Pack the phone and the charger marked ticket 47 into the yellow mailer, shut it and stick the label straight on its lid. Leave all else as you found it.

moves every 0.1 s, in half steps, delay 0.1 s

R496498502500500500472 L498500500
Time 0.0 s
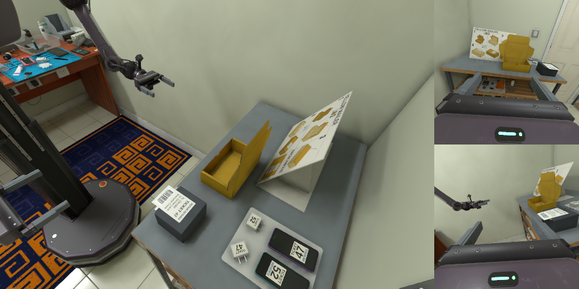C546 R405622326560507580578519440110e302557277 L449634460581507441442495419110e353561511

R506500492498506504500
R521498481496514510500
R533496470495520516500 L496500502
R540496462493526520500
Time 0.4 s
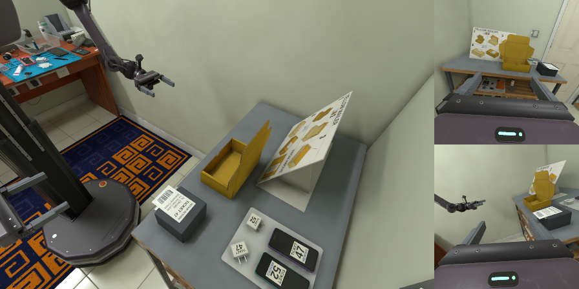C546 R408622323564511576572522435087e301556277 L449634460581507441442495419110e353560511

R544496458493530522500
R546496456493530522500
R544496456491528522500
R544496456491528522500
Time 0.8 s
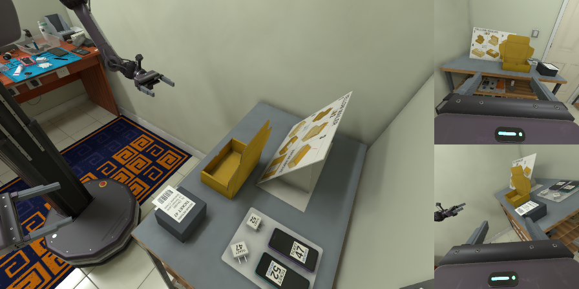C546 R419621314576527560552529420082e300554276 L449634460581507441442495419110e353560511

R544496456491530522500
R542496456491530524500
R542494456493530522500
R542494456493528522500
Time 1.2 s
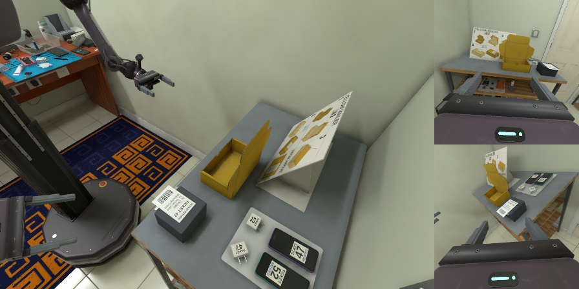C546 R430620304580544540528532409082e302552275 L449634460581507441442495419110e353560511

R542494456491528522500
R540494454491530522500
R538496456491530522500
R538494456491528524500
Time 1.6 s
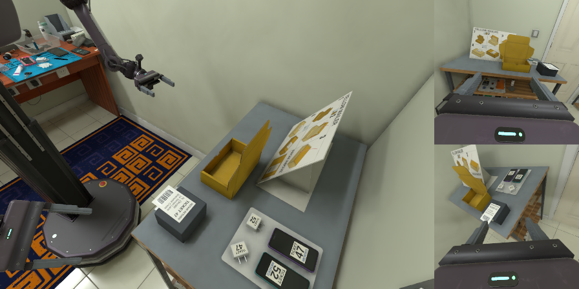C546 R440618294578560520502529404082e308554275 L449634460581507441442495419110e353560511

R538494456493528524500
R538494454493530522500
R538496456491530522500
R538494456491528522500
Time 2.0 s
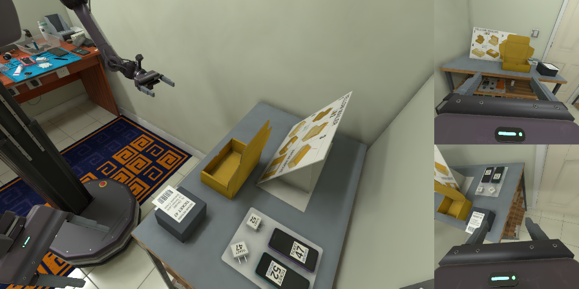C546 R449617284568573500476522405082e320558276 L449634460581507441442495419110e353560511

R536492458493528522500
R534492458493530524500
R532492460493528524500
R530492464493526522500
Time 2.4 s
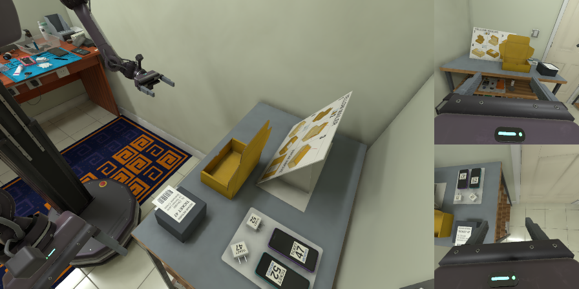C546 R458616275552584482453510412082e339559280 L449634460581507441442495419110e353560511

R523494471495522518500
R513496481497516512500
R502498490496510506500
hold
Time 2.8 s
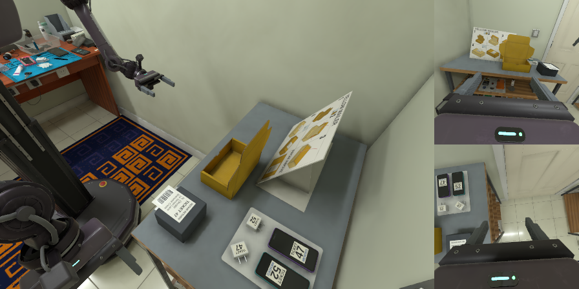C546 R464614269538588473441501420082e355555286 L449635460581507441442495419110e353560511

hold
R494500502502500500500
hold
hold
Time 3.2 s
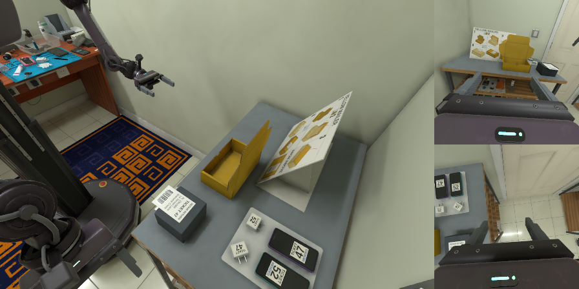C546 R464614268537588472440500420082e357555286 L449634460581507441442495419110e353560511

B502501500
R492502502 B507505501
B514510503
B521515505
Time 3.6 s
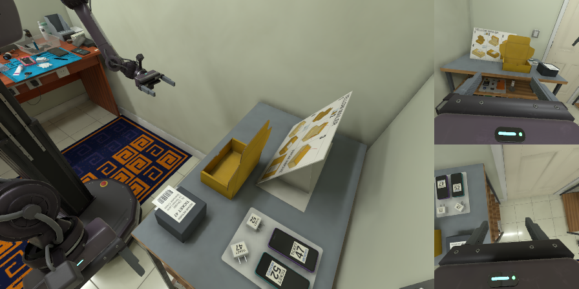C546 R466614269538588472440500420082e358555287 L450634460581507442442495419110e354560511

B527519506
B533523507
B538527507
B542530508
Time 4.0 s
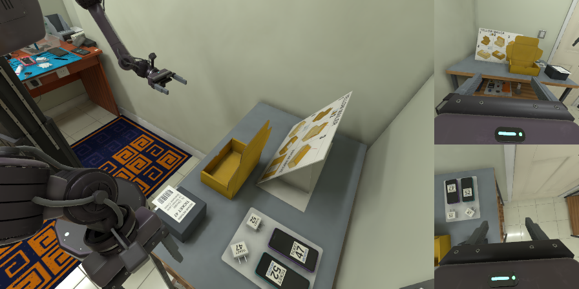C546 R485614275538588473442500419082e374555291 L465634466582507443443495418110e366560515

B545532509
B547533510
B548534510
B548534510
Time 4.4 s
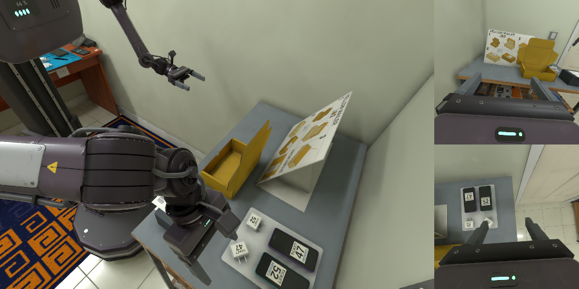C546 R512614286539588474444500417082e400555298 L487634476584507445446495416110e386560522

B547534510
B546532509
B543530509
B539528508
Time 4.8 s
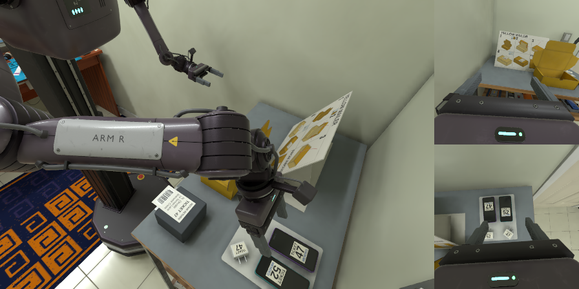C546 R540614297540588475446500416082e428555306 L510634487585507448448495415110e408560529

B534525506
B529520505
B523516505
B517512504
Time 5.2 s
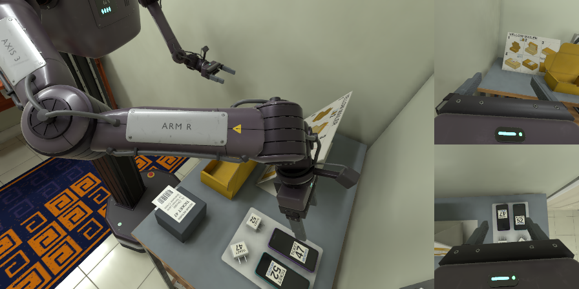C546 R559614305540588476448500415082e451554314 L525634494586507450450495414110e424561535

R490496500 B510507503
hold
hold
hold
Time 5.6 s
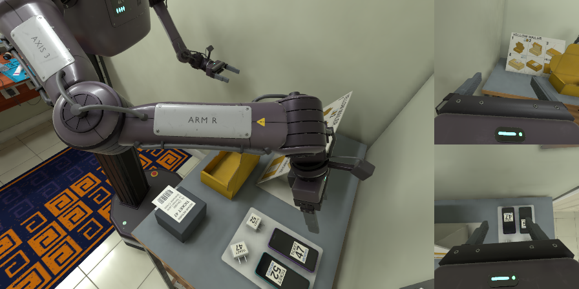C546 R564614308540588476449500414082e457554316 L528634497586507450450495413110e429561538

R500500508
hold
hold
hold
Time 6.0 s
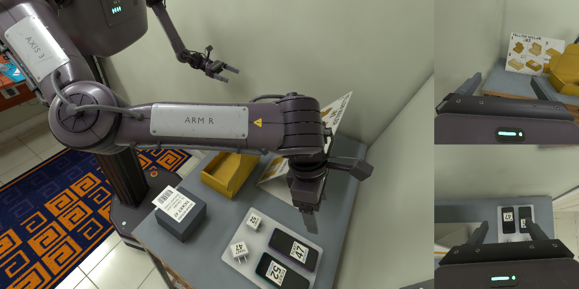C546 R564614308540588476449500414082e458554317 L528634497586507450450495413110e429561537

hold
R492498502
R494502504 L498504502
R498512506e515508511 L500516504e510518500
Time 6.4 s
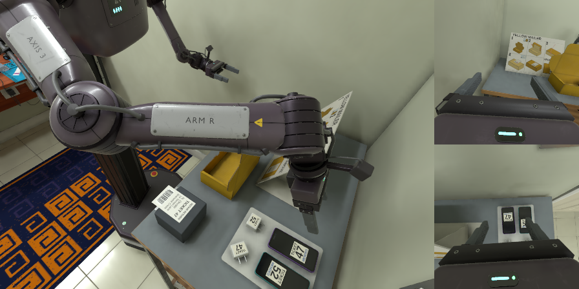C546 R564614308540588476449500414082e458554317 L528634496586507450450495413110e429561537

R498526508e514522509 L500530504e510530502
R496538506e512532509 L500540504e510540502
R496544504e510536509 L498548504e508546498
R494550502e510538509 L498552502e508552494
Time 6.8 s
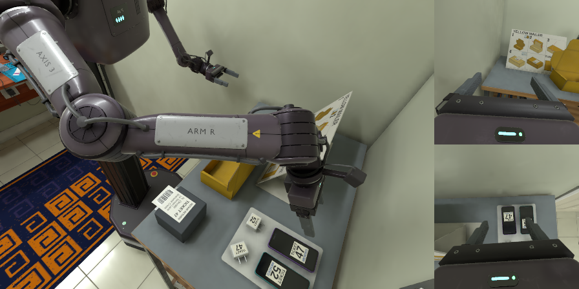C546 R564621308540588476449500414082e458559317 L529641497586507450450495413110e429567537

R494546504e512536509 L498548502e508548498
R494540504e512536509 L498542504e510544502
R496536504e512536509 L498542504e510542502
R496538504e512536509 L498544504e508542500
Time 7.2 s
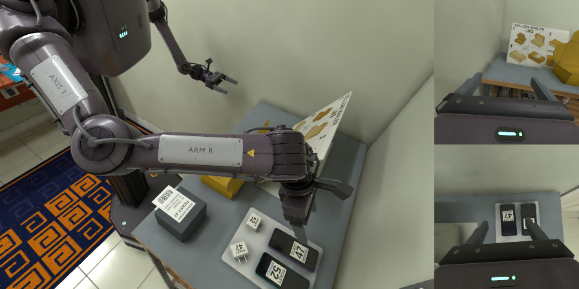C546 R564631308540588476449500414082e458569317 L528651497586507450450495413110e429577536

R496538504e512534509 L500540502e508540502
R496538504e512534509 L500538502e508540502
R496538504e512534509 L498540504e508542502
R496540504e512536509 L498544504e508544500
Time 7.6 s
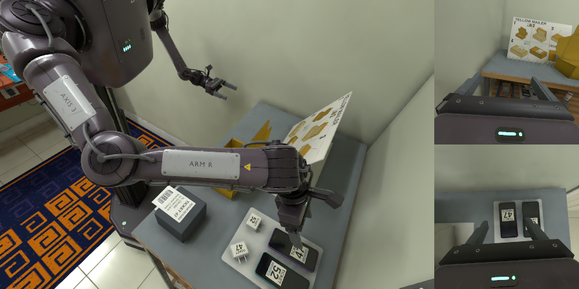C546 R564640308540588476449500414082e458578317 L528660497586507450450495413110e429586536

R496538504e512536507 L498542502e508542502
R496540504e512538507 L500544502e508544502
R496542504e510540508 L500546504e510546502
R496540504e510540509 L498542504e508544502
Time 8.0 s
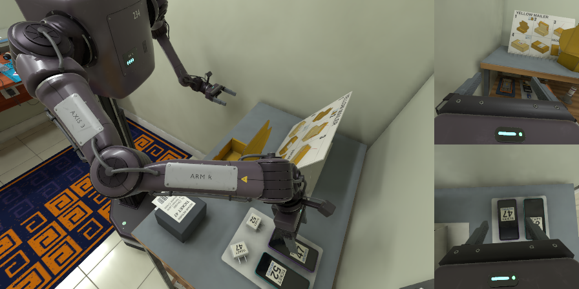C546 R564649308540588476449500414082e458587317 L528670497586507450450495413110e429595536

R496532504e512536507 L498534502e508536506
R494522504e512526507 L498526502e508526506
R494510504
hold
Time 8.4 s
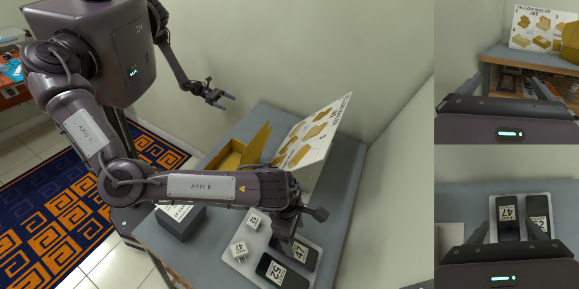C546 R564656308540588476449500414082e458596317 L528676497586507450450495413110e429603537

R496500504
hold
hold
R498500504 L505492476504510502460
R498502504498500500500 L511478445508520504460
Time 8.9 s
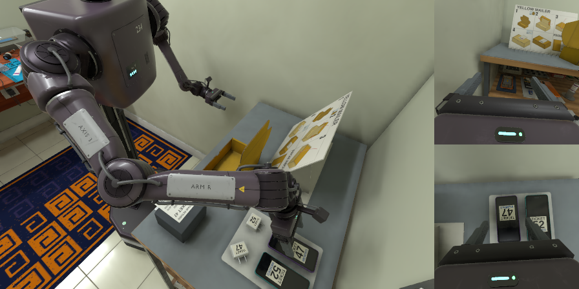C546 R564656308540588476449500414082e458596317 L528676497586507450450495413110e429603537

L516466427512526505460
L516462417514530505460
L516460413514532505468
L518458415514534507500
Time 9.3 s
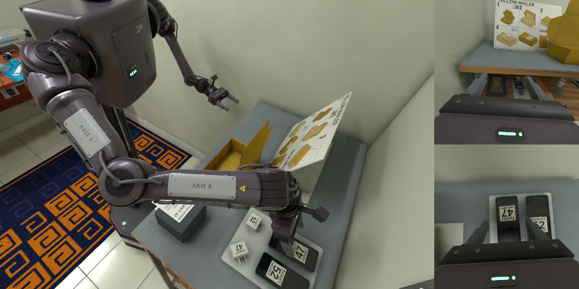C546 R565656308540588476449500414082e459596317 L532669481575515436435500424077e440593543

L516458417514534507500
L516460421514532507500
L516458425514532505500
L517458429514534505500
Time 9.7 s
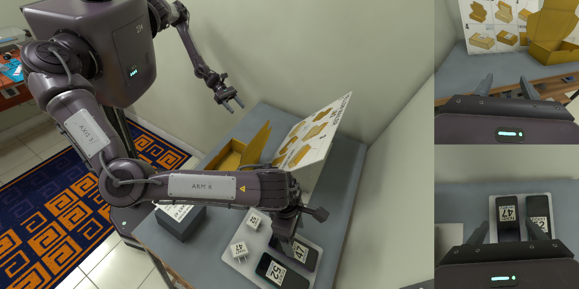C546 R565656308540588476449500414082e458596317 L536660462557526422418504442060e455582546

L517460435514532507500
L519460439514532507500
L521462445516532505500
L524464451514532505500
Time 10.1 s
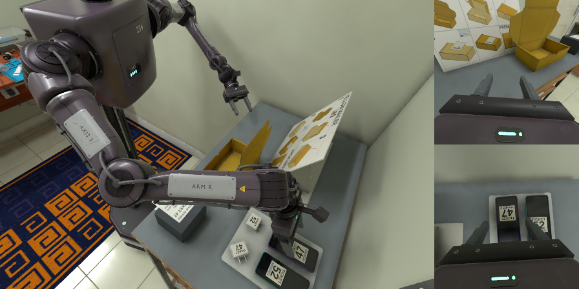C546 R564656308540588476449500414082e458596317 L541651446535538414407505465060e462582544

L524466459514534507500
L526466463514534507500
L526468467514532507500
L523470471514528505500
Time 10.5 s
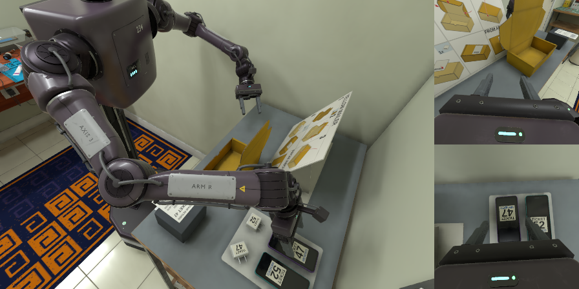C546 R564656308540588475449500414082e458596317 L547644435511548413401504489060e473592536

L515476479510522504500
L509484488508514504500
L502492496504508502500
L498498502
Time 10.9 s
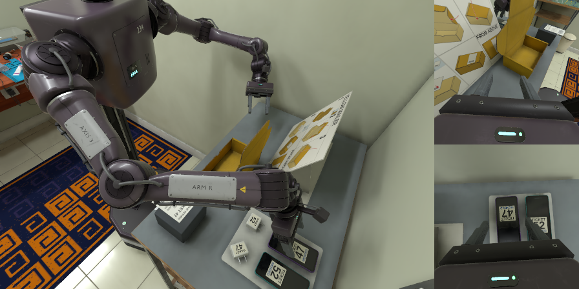C546 R565656308540588476449500414082e458596317 L552639429495556417400500507060e487594526

hold
hold
R504522500
R510544496
